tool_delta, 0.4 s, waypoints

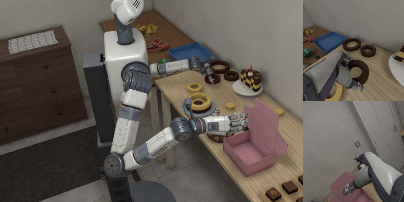R 239 857 1060, 61 28 75, 79 -20 -57, 96, tips 15 -12 123, 21 106 124, 4 106 125, -13 107 122, -28 104 102. L 284 1187 1850, 47 88 -4, -13 2 -99, 60, tips 15 4 125, 15 -97 126, 6 -44 66, -10 -41 58, -21 -40 53. Base. Camera 1271, -5 59 81, 100 9 0

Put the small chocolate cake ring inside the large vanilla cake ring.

R500500500 L472595468500500500484t500490501i499510501m500499496r500499498l500499499 B500500500
